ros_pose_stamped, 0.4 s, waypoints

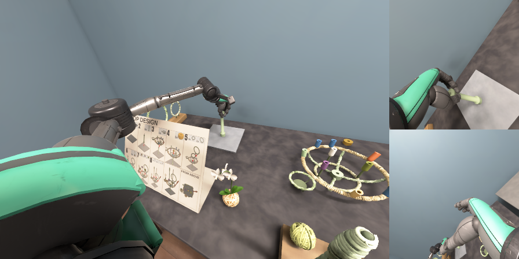R 471 -223 535, 12 99 4, 99 -12 -5, 96, tips 15 -12 123, 21 106 124, 4 106 125, -13 107 122, -28 104 102. L 633 464 156, 7 19 -98, -100 -2 -8, 3, tips 17 -37 124, 22 -51 122, 7 -59 124, -10 -43 56, -22 -42 51. Base. Head 48 28. Camera 152 68 521, 48 66 -57, 73 -67 -15
right_pose: {position: {x: 0.4706, y: -0.2232, z: 0.5351}, orientation: {x: -0.530, y: -0.446, z: -0.528, w: 0.492}}
right_gripper: {position: 0.0960}
right_thumb: {thumb_x: 0.0150, thumb_y: -0.0120, thumb_z: 0.1231}
right_index: {index_x: 0.0211, index_y: 0.1056, index_z: 0.1242}
right_middle: {middle_x: 0.0040, middle_y: 0.1063, middle_z: 0.1253}
right_ring: {ring_x: -0.0125, ring_y: 0.1067, ring_z: 0.1216}
right_little: {little_x: -0.0281, little_y: 0.1044, little_z: 0.1022}
left_pose: {position: {x: 0.6333, y: 0.4643, z: 0.1561}, orientation: {x: -0.714, y: 0.693, z: 0.041, w: 0.093}}
left_gripper: {position: 0.0033}
left_thumb: {thumb_x: 0.0174, thumb_y: -0.0366, thumb_z: 0.1238}
left_index: {index_x: 0.0222, index_y: -0.0508, index_z: 0.1222}
left_middle: {middle_x: 0.0065, middle_y: -0.0592, middle_z: 0.1242}
left_ring: {ring_x: -0.0105, ring_y: -0.0427, ring_z: 0.0559}
left_little: {little_x: -0.0219, little_y: -0.0416, little_z: 0.0510}
base: {forward: 0.0000, left: 0.0000, turn_left: 0.000}
head: {pan: 0.843, tilt: 0.481}

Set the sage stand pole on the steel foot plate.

right_pose: {position: {x: 0.4710, y: -0.2227, z: 0.5350}, orientation: {x: -0.530, y: -0.446, z: -0.528, w: 0.492}}
left_pose: {position: {x: 0.6325, y: 0.4693, z: 0.1566}, orientation: {x: -0.471, y: 0.876, z: 0.006, w: 0.101}}
left_gripper: {position: 0.0000}
left_thumb: {thumb_x: 0.0135, thumb_y: -0.0494, thumb_z: 0.1191}
left_index: {index_x: 0.0223, index_y: -0.0508, index_z: 0.1226}
left_middle: {middle_x: 0.0053, middle_y: -0.0481, middle_z: 0.1182}
left_ring: {ring_x: -0.0107, ring_y: -0.0430, ring_z: 0.0557}
left_little: {little_x: -0.0215, little_y: -0.0415, little_z: 0.0510}
head: {pan: 0.842, tilt: 0.480}
